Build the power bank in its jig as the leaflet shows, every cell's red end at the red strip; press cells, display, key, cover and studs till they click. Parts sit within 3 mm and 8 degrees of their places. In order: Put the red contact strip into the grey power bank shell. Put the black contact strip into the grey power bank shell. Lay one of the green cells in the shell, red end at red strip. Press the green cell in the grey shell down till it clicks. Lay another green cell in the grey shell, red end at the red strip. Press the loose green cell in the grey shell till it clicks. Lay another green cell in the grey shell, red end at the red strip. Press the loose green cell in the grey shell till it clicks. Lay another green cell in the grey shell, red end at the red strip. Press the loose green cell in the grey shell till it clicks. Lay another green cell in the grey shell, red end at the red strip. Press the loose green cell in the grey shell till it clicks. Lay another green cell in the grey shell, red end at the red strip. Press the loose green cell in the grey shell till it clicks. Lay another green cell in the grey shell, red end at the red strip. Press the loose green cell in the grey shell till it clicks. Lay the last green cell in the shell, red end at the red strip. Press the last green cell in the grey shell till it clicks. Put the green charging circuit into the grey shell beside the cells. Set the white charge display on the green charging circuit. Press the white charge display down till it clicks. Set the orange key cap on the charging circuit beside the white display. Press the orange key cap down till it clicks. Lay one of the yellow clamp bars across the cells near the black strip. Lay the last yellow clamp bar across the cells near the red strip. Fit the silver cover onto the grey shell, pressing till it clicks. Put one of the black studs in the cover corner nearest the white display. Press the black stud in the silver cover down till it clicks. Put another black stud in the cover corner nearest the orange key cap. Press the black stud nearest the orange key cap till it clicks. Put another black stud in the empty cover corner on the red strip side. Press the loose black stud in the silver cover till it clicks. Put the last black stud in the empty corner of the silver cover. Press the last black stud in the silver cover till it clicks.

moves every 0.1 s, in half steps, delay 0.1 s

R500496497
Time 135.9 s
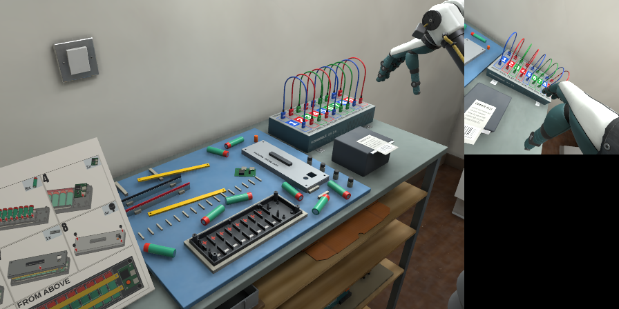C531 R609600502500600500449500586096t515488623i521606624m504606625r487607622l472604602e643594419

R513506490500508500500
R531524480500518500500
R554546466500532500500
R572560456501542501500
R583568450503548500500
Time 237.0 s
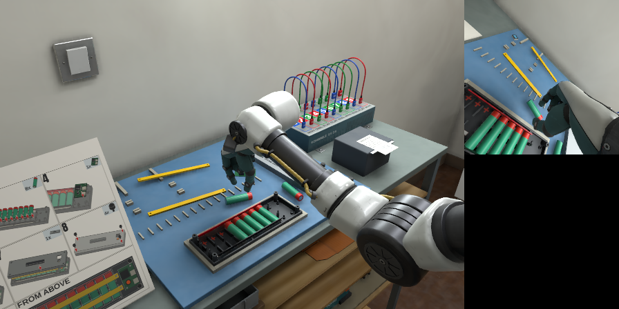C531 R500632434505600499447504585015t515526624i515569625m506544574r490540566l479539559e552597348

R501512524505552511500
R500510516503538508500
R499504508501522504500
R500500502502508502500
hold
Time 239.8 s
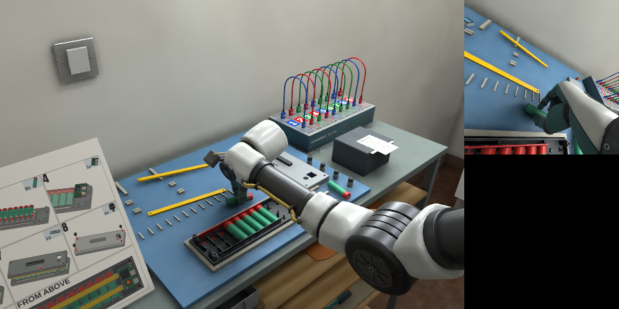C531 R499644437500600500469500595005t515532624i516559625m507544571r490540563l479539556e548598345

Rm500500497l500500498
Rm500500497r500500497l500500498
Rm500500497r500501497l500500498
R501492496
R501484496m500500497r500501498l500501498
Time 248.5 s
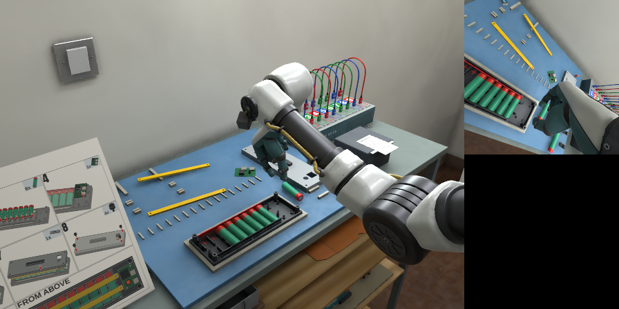C531 R522624431527594480459530586014t515526625i515568625m506543574r490540566l478539560e557593354

R561506526512572500500
R561510524510572499500
R562514520512572500500
R564516519514574500500
R564516517516574500500
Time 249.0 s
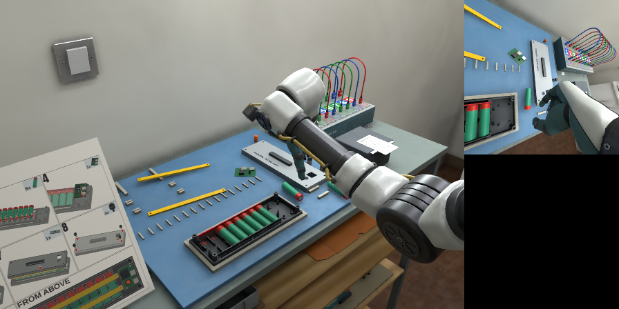C531 R537627438513596477518521596014t515526625i515568625m506543574r490540566l478539560e563593355

R565516515516572500500
R565516513518570500500
R567516513522572501500
R569514513524572501500
R567512511524566499500
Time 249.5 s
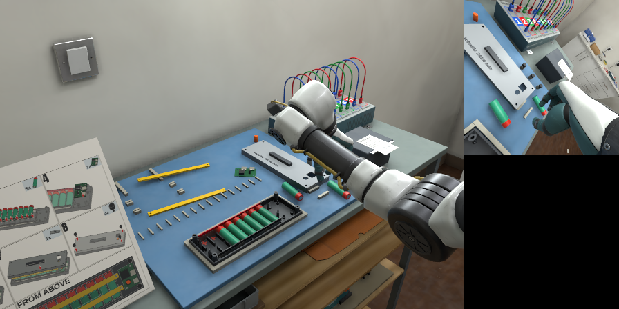C531 R553632442501599489571507570014t515526625i515568625m506543574r490540566l478539560e567593356

R554508507520554499500
R538504503516538498500
R520500501510522499500
R508498497
hold
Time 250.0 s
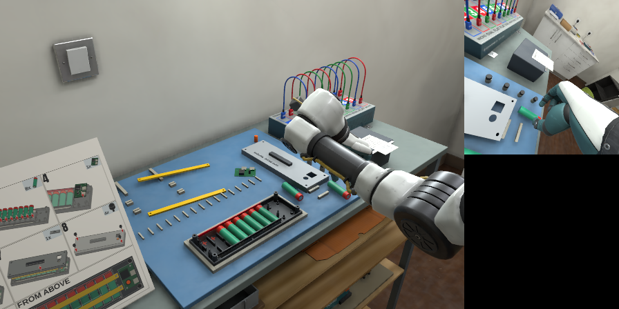C531 R562634445500600501588500547014t515526625i515568625m506543574r490540566l478539560e568593356

hold
hold
hold
hold
R499496496
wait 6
R496506499
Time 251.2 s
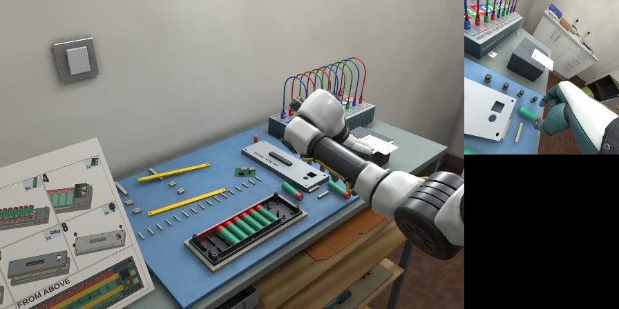C531 R562634444500600500588500547014t515526625i515568625m506543574r490540566l478539560e569593356

R494518501498498500500
R496524501
R498524498
R500524498502500500500
R501524496
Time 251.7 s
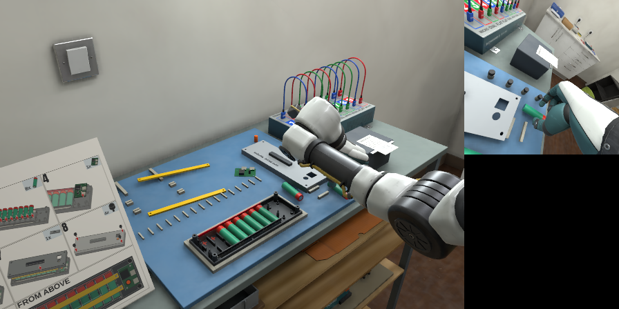C531 R561641445500600500588500548014t515526625i515568625m506543574r490540566l478539560e566593356

R501520496
R500512498t500506500i500495500
hold
Rt500506500i500495500
Rt500505500i500495500
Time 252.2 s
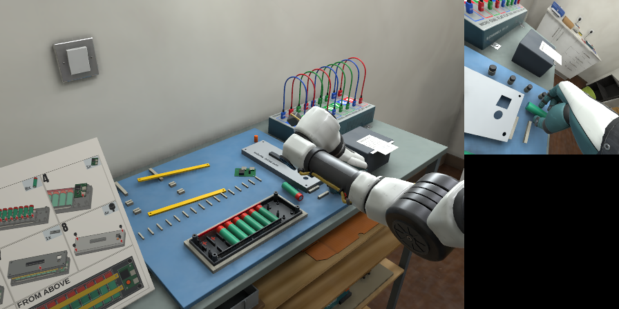C531 R561644445500600500588500548007t515532625i515564625m506543574r490540566l478539560e565593356

Rt500505500i501495500
R501496496t500503499i500497499
Rt501507497i501494497m500500499r500500499l501501498
Rt501511496i501490496m500500497r500500497
Rl501501497
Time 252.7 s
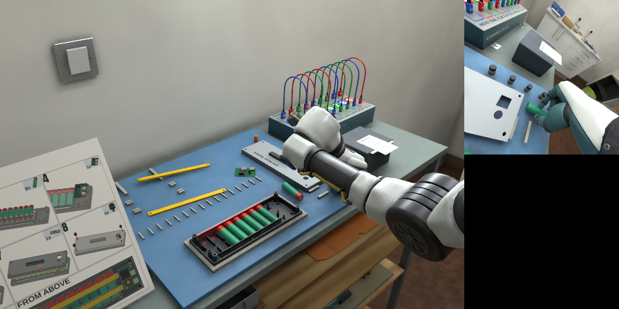C531 R561644445500600500588500548004t515534624i515562625m506544573r490540564l479540558e565593356

Rt501510497i501491498m500500497r500500497
Rm500500497r500500497l500500498
Rm500500497r500500497l500500498
hold
Rt501509497m500500497r500500497l500501498
R501492496
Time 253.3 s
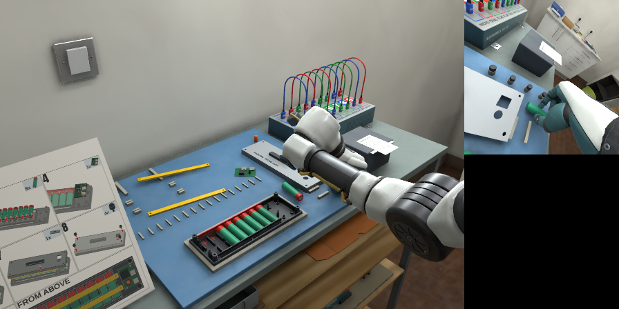C531 R561644445500600500588500548004t515534624i515562625m506544568r491540560l479540555e565593356

R501484496m500500497r500501498l500501498
R501474496
R500462498m500501497r499501499l500501498
R490454497498492500500
R472452496494476497500r499501499
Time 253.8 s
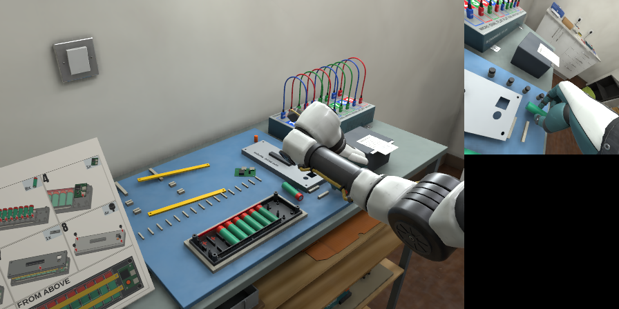C531 R560638445500600500587500549004t515534624i515562625m507545563r490541557l478542552e567593356

R453448492489456494500
R435440489485440494500
R429438485483432494500
R426444478480430495500
R427456474480430495500
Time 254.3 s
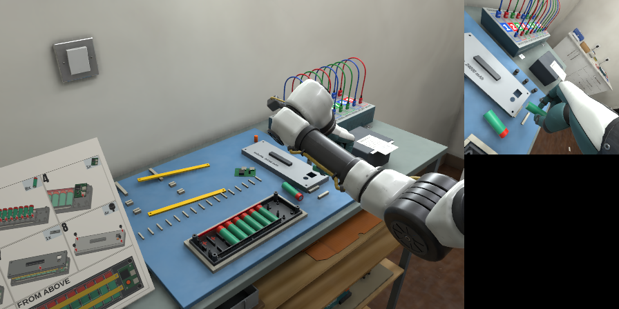C531 R546625442508599489554505584004t515534624i515562625m507545563r490542556l478542551e563593355

R427464470480428495500
R430474468478430497500
R426480466478428497500
R428486466478428499500
R426494462480428499500
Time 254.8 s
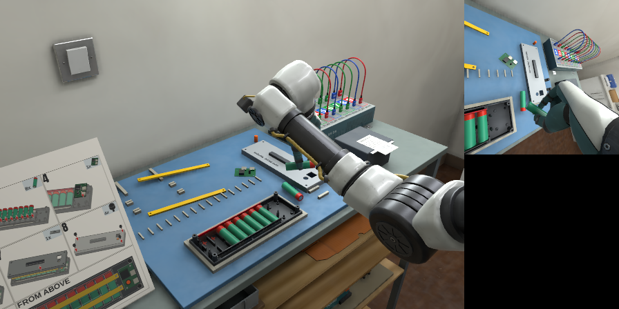C531 R530620435520596480503520598004t515534624i515562625m507545563r490542556l478542551e556593354

R430496463482430502500
R431500461482428502500
R435500461484426502500
R435504459486428502500
R437508457486428502500
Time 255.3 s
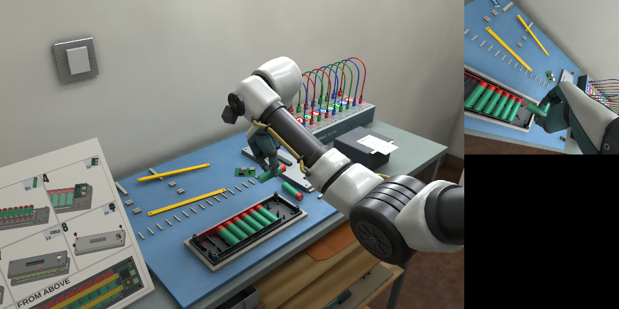C531 R512620425533593482442535574004t515534624i515562625m507545563r490542556l478542551e549591352

R441510456488428502500
R444512454490426503500
R448514453490426503500
R454516452492426503500
R458520454494426503500
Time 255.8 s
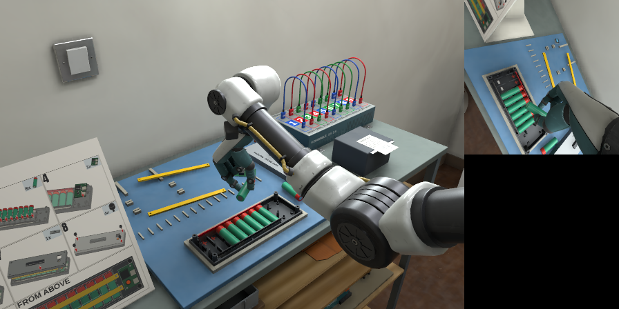C531 R499624416539592494412539528004t515534624i515562625m507545563r490542556l478542551e542591350

R462524453494426503500
R466524451494426501500
R472526450496426501500
R474530450496426503500
R480528455496436503500
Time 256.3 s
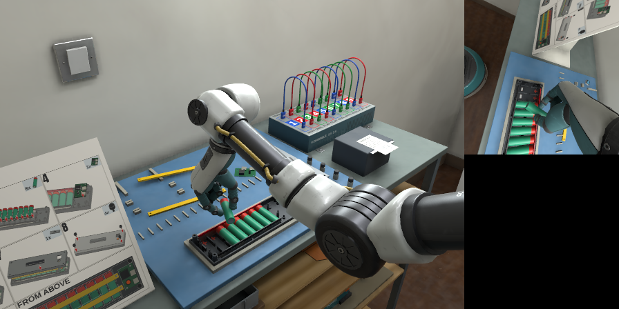C531 R491631406534593514413537468004t515534624i515562625m507545563r490542556l478542551e536591345

R484520466496450503500
R491510477497468504500
R497502490
R501498496500496500500
hold
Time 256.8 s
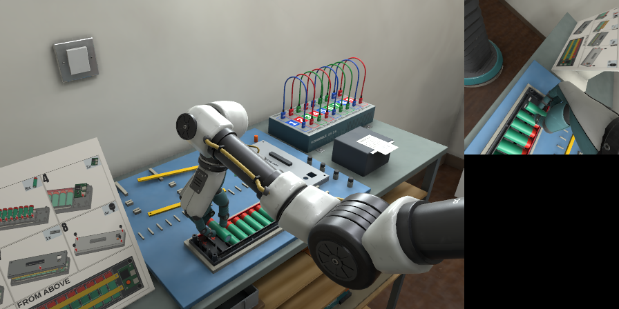C531 R488635400527594521426534442004t515534624i515562625m507545563r490542556l478542551e535592343

hold
Rt501508498i502490497r500501499
hold
hold
R503504494502502500500
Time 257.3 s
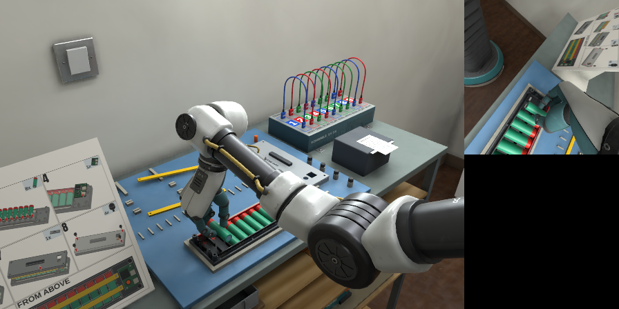C531 R488636400527594521426534442004t515534624i516561625m507545563r490543556l478542551e535592343

R505514495
R505520495502502500500
R504518497
R503512496
R500508498
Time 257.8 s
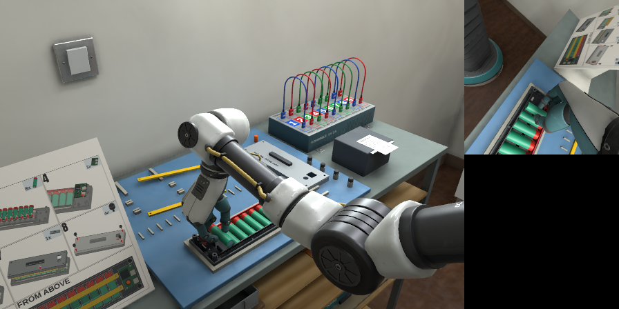C531 R488640400527594521425535443004t515534624i516561625m507545563r490543556l478542551e536594342

hold
hold
hold
Rt501507498i501493498
Rt500502499i500498499
Rt500499500i500501500
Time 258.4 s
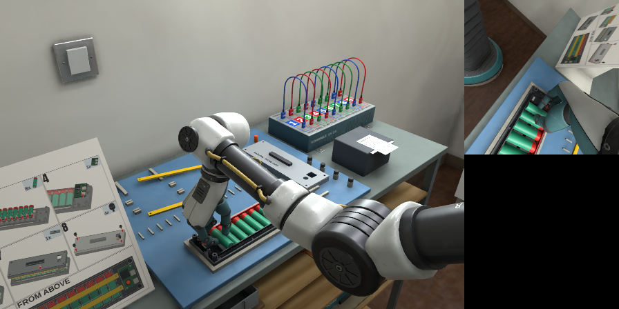C531 R488641400527594522425535443005t515533624i516562625m507545563r490543556l478542551e536594342

Rt500497500i500503500
Rt500496500i500504500
Rt500496500i500503500m500499503r500499502l500499502
Rt500497500i499501500m500499507r500499504
Rm500498507r500497505l501498505
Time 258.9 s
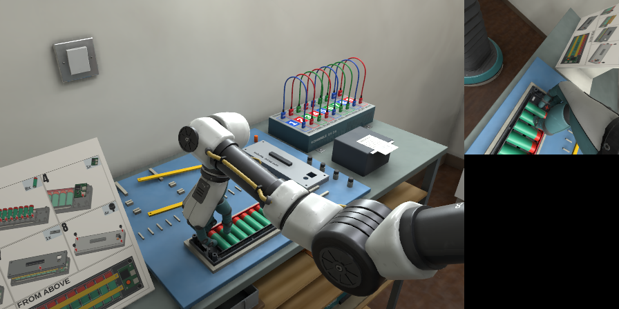C531 R488641400527594522425535443011t515529624i516566625m507544566r490542558l478541553e536593342

R501494496m500498504r500499506l500499504
R501484496m500499503l500500503
R502474498r500501503l500500502
R508474503m500500502r500500502
R515480508m500501502r500500502l501500501
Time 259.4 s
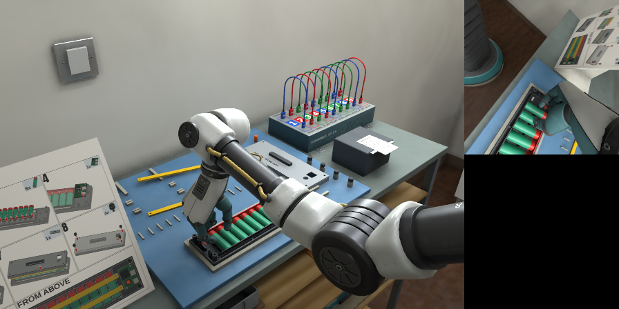C531 R489637400527594522425535443011t515528624i515566625m507542572r490541565l478540558e536593342

R519490511l501500501
R515498510r500500501
R510510503m499501501l500499501
R504518499
R501526496m500501501
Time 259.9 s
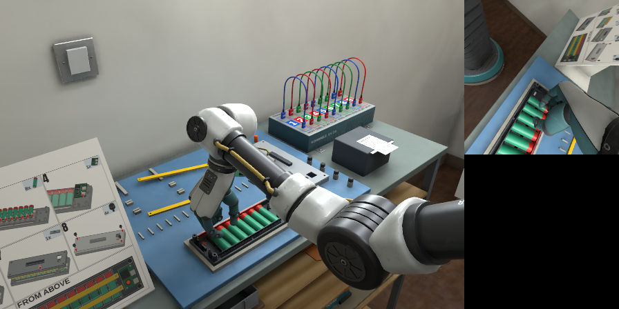C531 R492639402527594522425535443011t515528624i515564625m506543574r490540566l478539559e538593344

R501528496
R501524496i499506501
Ri498511503
Ri498514504
Ri498516504
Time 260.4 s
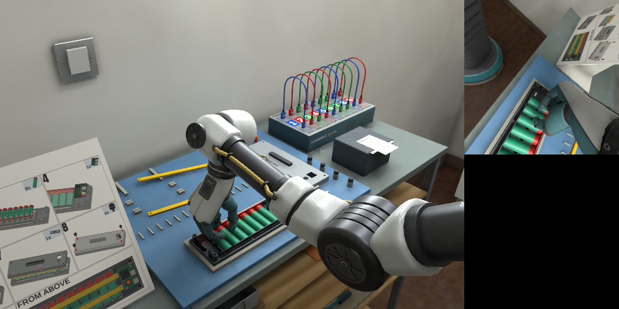C531 R491640402526594522425534443007t515528624i517556622m506544574r490540566l478539559e538593344

R506516499i497518504
R506504499i497520504
R504482499i497522504
R503470496i497521504
R497464494i498518502
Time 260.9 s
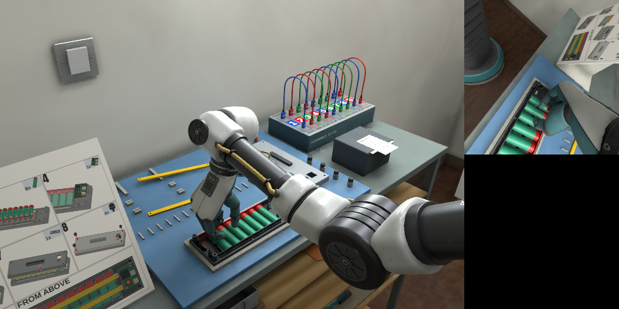C531 R492638403527594521425534443014t515528624i515570626m507544574r490540566l478539559e538593344

R498470498502510498500t500498500i499513501
R507476509504526497500i501495499
R515480520505544495500i501488499
R520480531507560495500i501488498
R519476537507568495500
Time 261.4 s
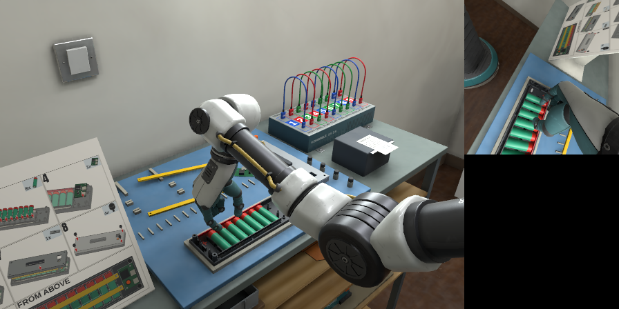C531 R494632406535592516414538466016t515526624i515570626m507544574r490540566l478539559e540593346

R519476537507572495500
R519476537508572497500i500499500
R520478535510574497500
R520478535510574499500
R519478537510572499500
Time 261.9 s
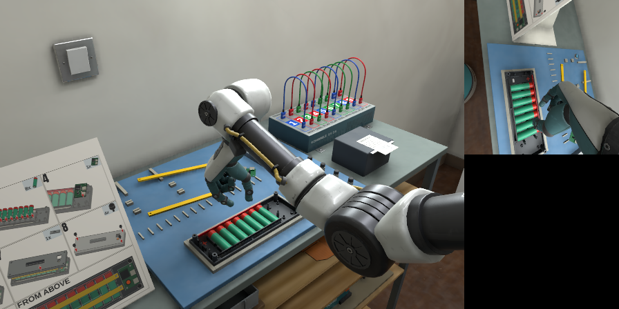C531 R499627415541591498412541524015t515526624i515568625m507544574r490540566l478539559e542592348

R521480539510572501500
R523482537510574501500
R524486535510572501500
R526488536512572500500
R530490536512572500500
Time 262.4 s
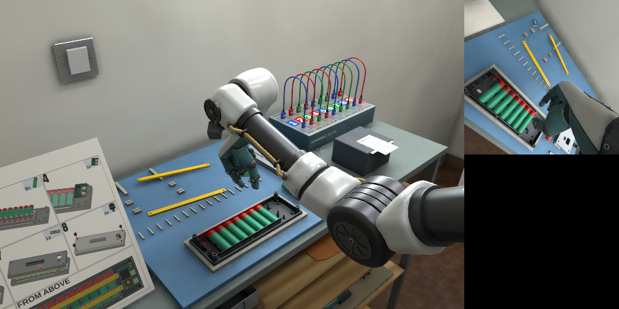C531 R505624426533592480449535578015t515526624i515568625m507544574r490540566l478539559e542590351

R532494534512572500500
R532498532512572498500
R535502529514572498500
R535504527516572498500
R539510525516572498500
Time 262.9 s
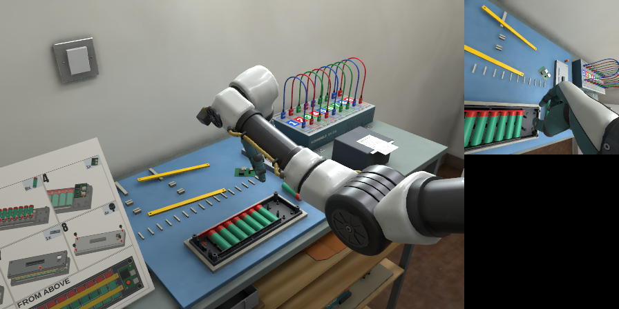C531 R512625433520594474498526596015t515526624i515568625m507544574r490540566l478539559e542587353

R541512524516572498500
R542514522518572500500
R544516518522570501500
R546518516524570501500
R551520515524570501500
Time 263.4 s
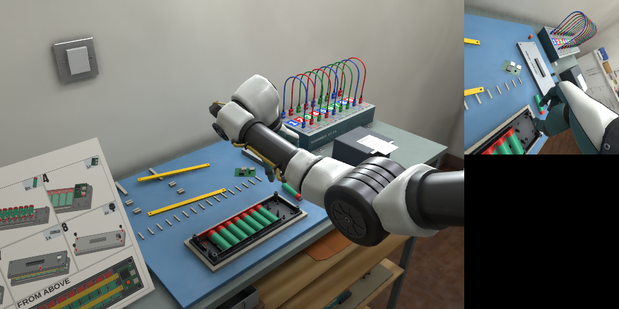C531 R522630439506598482555512583015t515526624i515568625m507544574r490540566l478539559e542585355

R551518515526568501500
R545516510526560501500
R535512507522548501500
R524506501514530502500
hold
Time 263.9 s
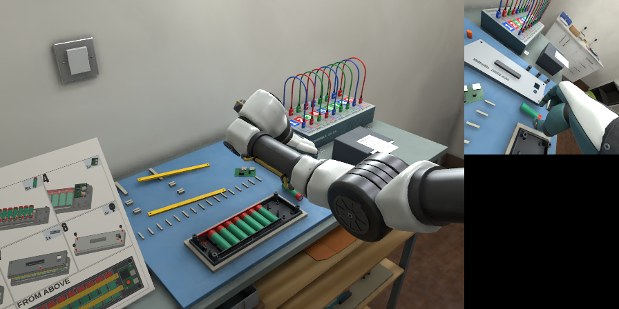C531 R532634443500600499586500551015t515526624i515568625m507544574r490540566l478539559e543584356

hold
hold
R500496498
hold
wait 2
R498506500500502500500
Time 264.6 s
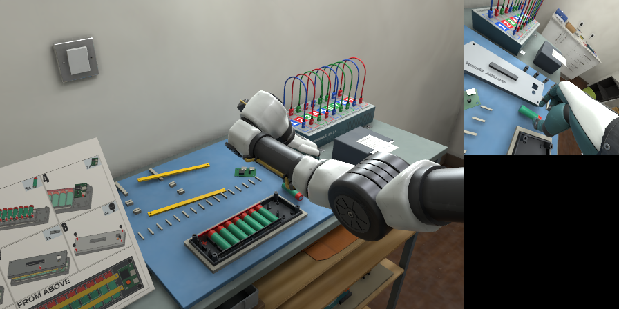C531 R532634443500600500586500550015t515526624i515568625m507544574r490540566l478539559e544584356

R496518501
R494524499
R498524498
R501524496
R501524496502500500500
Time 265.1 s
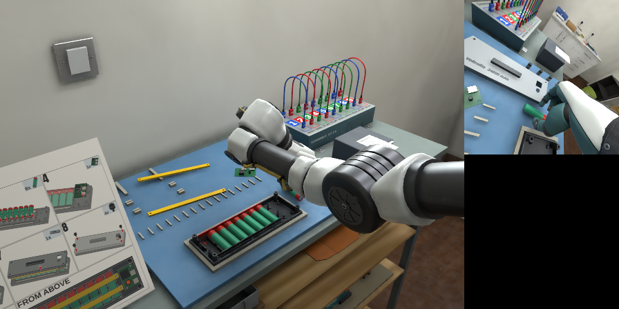C531 R532641444500600499587500550015t515526624i515568625m507544574r490540566l478539559e541581357

R501518496
R501510496t500504500i500496500
R501502496
Rt500504500i500496500
R501496496t500504500i500495500
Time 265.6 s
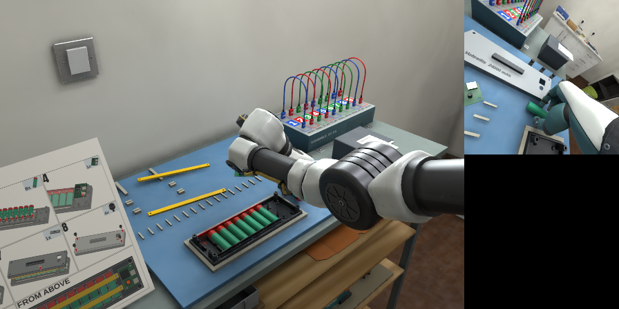C531 R532644444500600500587500550009t515530624i515564625m507544574r490540566l478539559e540580357

hold
Rt500504500i501495500
Rt500502499i500497499
Rt500506498i501493498m500500498r500500498l501500499
Rt501509497i502491497m500500497r500500497l501500497
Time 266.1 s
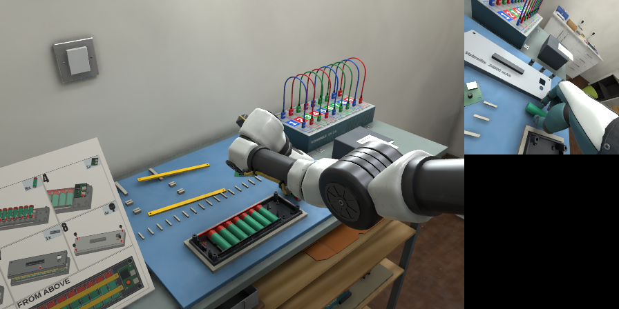C531 R531644444500600500587500550006t515532624i515561625m507544574r490540566l479539559e540580357

Rm500500497r500500497
Rt501510497i501491497m500500497r500500497l501500497
Rm500500497r500500497
Rm500500497r500500497l500501498
Rm500500497r500500497l500500498
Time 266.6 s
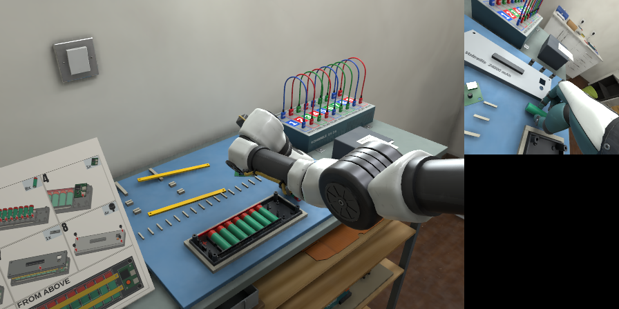C531 R531644444500600500587500550004t515533624i516560625m507544568r490540560l479540554e540580357

R501492496
R501484496m500500497r500501497l500501498
R501474496
R501462496m500500497
R493456495496492497500
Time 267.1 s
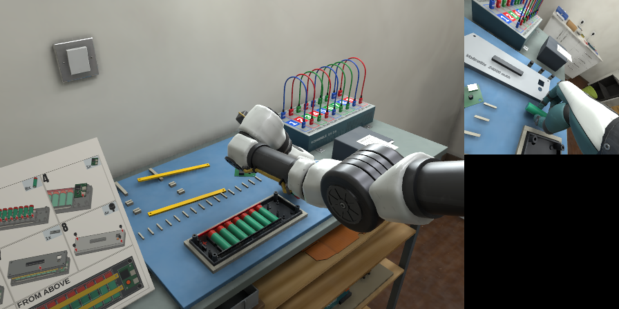C531 R531639444500600500587500550004t515533624i516560625m507544564r490541557l479541552e541582357

R478454495493476495500m500501498r500501499l500501499
R461450493487458494500
R447442489483442492500
R442436484481434491500t501509498r499501499
R442440480479430491500
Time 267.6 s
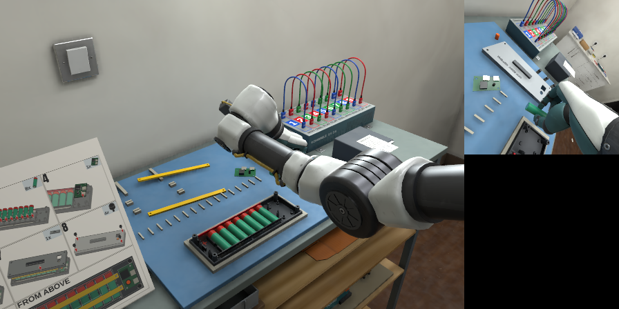C531 R522628442507599490563503577005t515533624i516560625m507545563r490542556l478542551e540583355

R445450477477430493500
R445456475476428495500
R445464471476428497500
R446472469476430499500
R448482467478430499500
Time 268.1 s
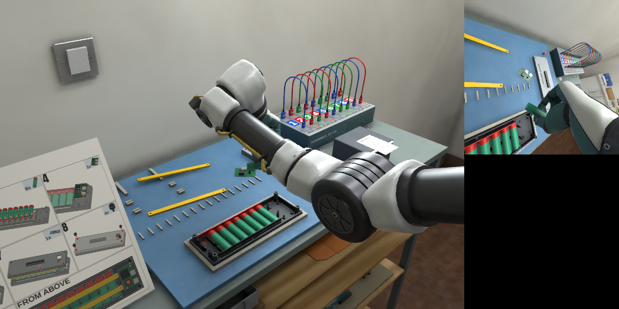C531 R508618435522595478504521598005t515533624i516560625m507545563r490542556l478542551e536582354

R448488465478430501500
R448496463477428503500
R449500461479428505500
R451504457481428506500
R456508454481428506500
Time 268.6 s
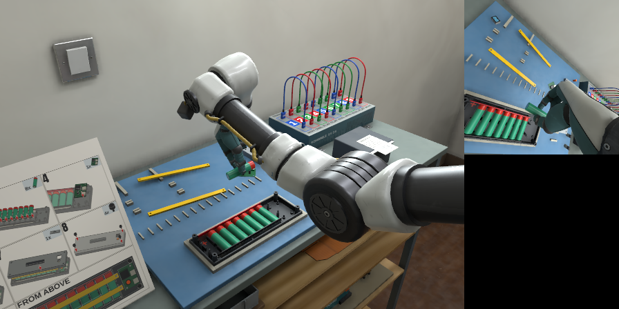C531 R497619427533592478453536581005t515533624i516560625m507545563r490542556l478542551e534581352

R460512452483426504500
R462514451485426504500
R467518447487428504500
R471520446489428505500
R479524447491428505500
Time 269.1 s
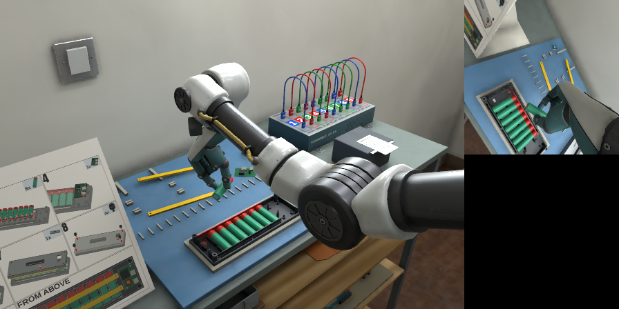C531 R488623416540591490415541533005t515533624i516560625m507545563r490542556l478542551e532583349

R483524447493426505500
R487526448494426503500
R489526446496426503500
R491528446495426505500
R493530445495426505500
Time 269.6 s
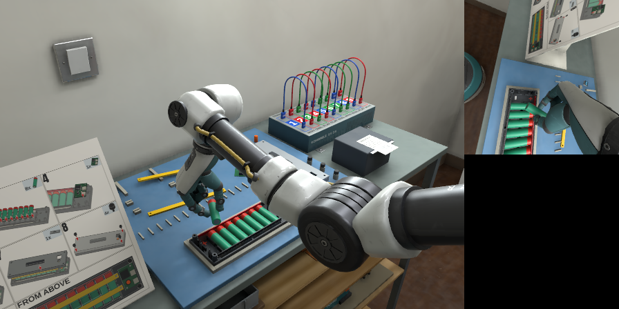C531 R484632403535593512413537468005t515533624i516560625m507545563r490542556l478542551e532588345

R494526451497434506500
R497518461499450506500
R499508476499470504500
hold
R501498496498496500500
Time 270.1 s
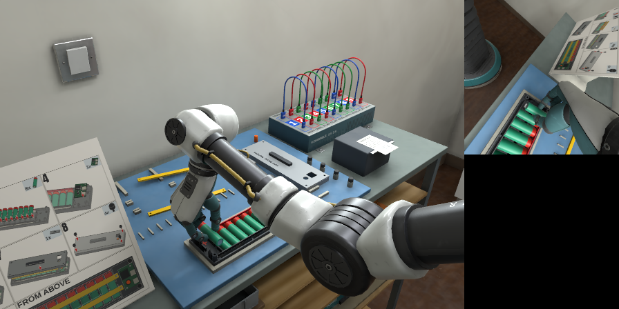C531 R483636397527594521426534442005t515533624i516560625m507545563r490542556l478542551e532592340

R500496498
R500496498500500500500
hold
hold
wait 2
R503496494500504500500
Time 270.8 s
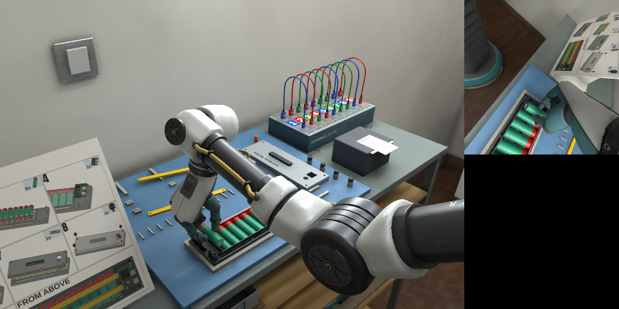C531 R483636397527594521426534442005t515533624i516560625m507545563r490542556l478542551e532592341

R505496491500508498500
R505506491
R501516494
R501520496
R500518498
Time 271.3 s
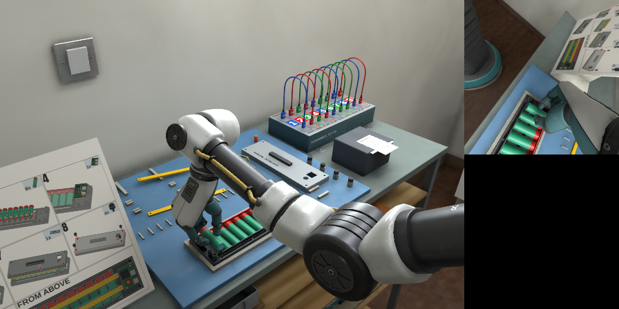C531 R484639396528594520424535445005t515533624i516560625m507545563r490542556l478542551e533593340

R500512498
R500508498t502510497r500501500
hold
hold
Rt501507498i501495498m500500501
